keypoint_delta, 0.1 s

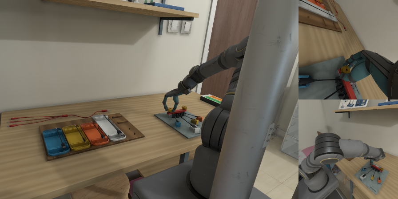R 133 358 898, 1 100 0, -87 2 50, 20, tips 12 21 105, 20 53 105, 5 54 105. Base. Camera 409, 3 33 94, 100 -9 0

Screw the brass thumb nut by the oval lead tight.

R501500498479501502521500503t502513497i499497499m500495498 B500500500
